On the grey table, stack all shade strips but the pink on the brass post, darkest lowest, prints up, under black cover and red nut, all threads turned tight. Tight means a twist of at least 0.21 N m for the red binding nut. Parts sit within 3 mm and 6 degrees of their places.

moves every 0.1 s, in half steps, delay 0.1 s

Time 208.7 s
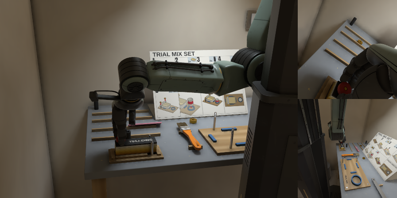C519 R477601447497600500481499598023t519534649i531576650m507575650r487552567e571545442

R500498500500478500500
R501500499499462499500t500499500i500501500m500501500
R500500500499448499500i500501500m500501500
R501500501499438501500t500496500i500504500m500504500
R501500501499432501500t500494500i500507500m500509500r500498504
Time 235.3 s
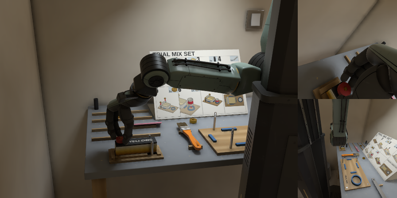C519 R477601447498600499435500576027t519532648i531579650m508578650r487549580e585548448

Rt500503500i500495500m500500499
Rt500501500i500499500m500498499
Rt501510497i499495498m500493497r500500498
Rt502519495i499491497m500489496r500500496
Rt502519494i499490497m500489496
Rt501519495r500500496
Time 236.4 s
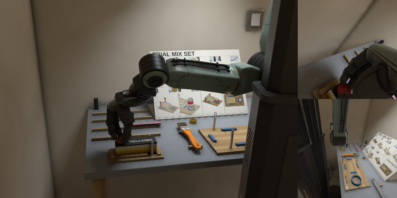C519 R477601447498600499441500581020t518536648i531574650m508575650r487549572e583547447

R501502499500534500500t505522493i498490497m500487495r500501497
R503502500500534500500t507525492i498489496m500485494
R503502500500534500500t508527491i498487496m499483493r500501498
R503502500501534499500t510527491r500501499
R503502500501530499500
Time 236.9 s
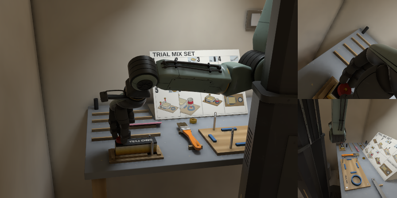C519 R477601447497600499468500595020t514536648i532573650m508576651r487551568e574545443

R501502499500526500500t511527491
R503502500499520499500
R503502500499514499500t513526491i496487495m499482492
hold
hold
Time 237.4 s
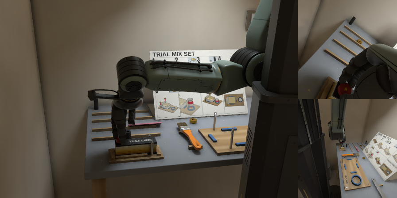C519 R477601447497600500485500599018t516537648i532573650m508576651r487551568e570544442

hold
hold
Rt505513497i498494498m500491497
Rt499500500i501500500m500499500
Rt500499500i500501500m500501500
hold
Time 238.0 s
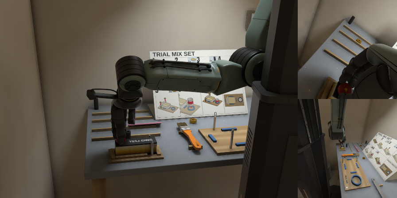C519 R477601446497600499486500599021t518536648i533574650m507578651r487551568e569544442

Rt500499500i499500500
Ri499500500m500501500
Rt500495500i499504499m500505499r500500501
Rt501491500i500510499m500508499r500498506
Rt501487500i500515499m500509499r500499506
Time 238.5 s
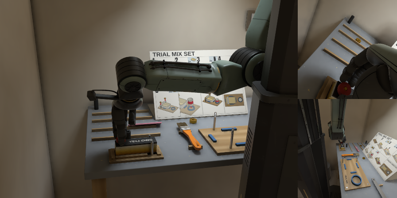C519 R477601447497600500486500599028t518532648i532578650m507581650r487551568e570544442

Rt501488501i499513501m501509500r500499507
Rm501507500r500499506
Rt500497501r500499505
Rr500499503
hold
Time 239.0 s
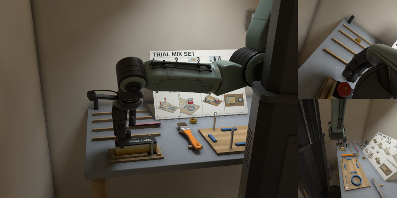C519 R477601447497600500486500599055t519519649i531593650m508593650r487549579e570544442

hold
R500498500
R500494500500496503500
R500486500500492506500
R503474497498486510500
R504460496497480514500
R509446489495476515500
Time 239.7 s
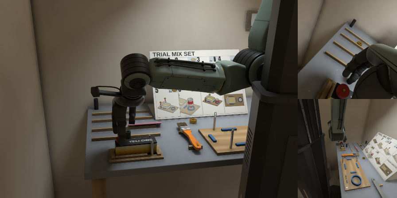C519 R477598446493600499480500598055t519519649i531593650m508593650r487548579e574545443

R509434478495474515500
R508432470494478514500
R508438468496484510500
R505452470497490506500
R503468477499494504500
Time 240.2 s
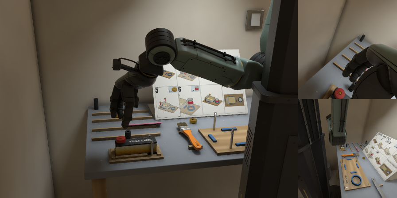C519 R479581440481598492460500592055t519519649i531593650m508593650r487548579e584548446

R502482487
hold
hold
hold
hold
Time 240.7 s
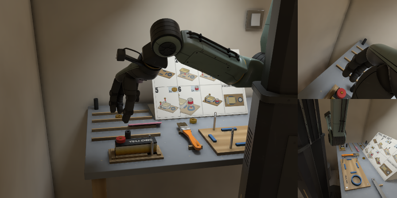C519 R479576437479597491458500591055t519519649i531593650m508593650r487548579e584548445

hold
hold
hold
hold
hold
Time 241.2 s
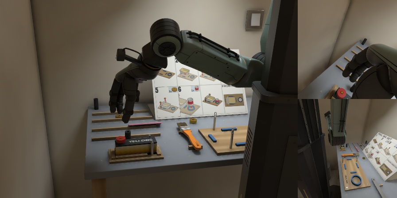C519 R479576437479597491458500591055t519519649i531593650m508593650r487548579e584548445

done
